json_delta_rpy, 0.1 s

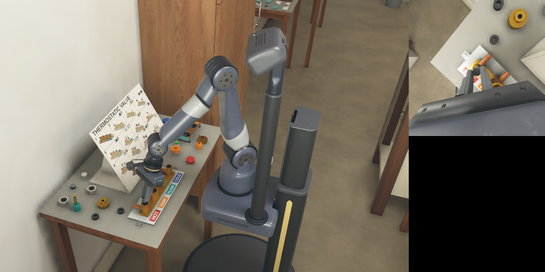R 350 260 91, 15 25 -96, 86 -51 0, 18. Base. Camera -205 1280 1218, 25 -77 -59, -95 -32 3

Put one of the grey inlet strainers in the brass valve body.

{"arm": {"position": {"x": -0.9, "y": 0.7, "z": -1.7}, "grip": 0.09}}
